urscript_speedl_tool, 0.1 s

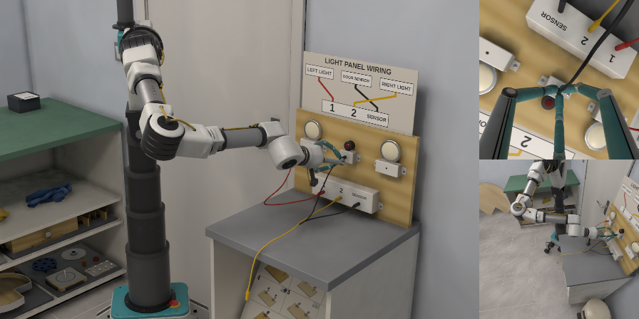R 317 738 1949, 66 32 68, -72 0 69, 5, tips 0 -8 199, 7 4 199, -9 6 199. Base. Camera 927, 0 35 94, 100 0 0

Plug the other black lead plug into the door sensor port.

speedl(in_tool([0.000, 0.000, 0.000, 0.00, 0.00, 0.00]), a=5)
rq_move(251)
set_thumb([0.000, 0.000, 0.000])
set_index([-0.010, -0.007, -0.005])
set_middle([0.000, 0.000, 0.000])
set_base([0.000, 0.000, 0.00])
